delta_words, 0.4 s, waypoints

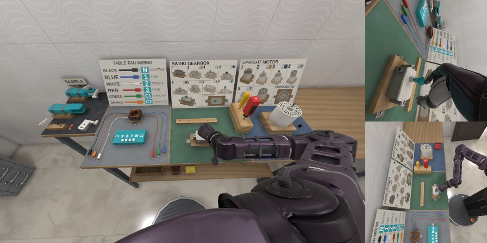R 120 515 330, 34 74 58, -83 -4 55, 20, tips 13 17 105, 12 62 106, 6 36 62, -9 34 55, -18 33 50. Base. Head -17 52. Camera 1450, 0 79 61, 100 0 0

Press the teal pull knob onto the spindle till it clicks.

R down 12 near 1 tipaway 0 open 1t500500500i501500500m500501500r500500500l499500499 B500500500
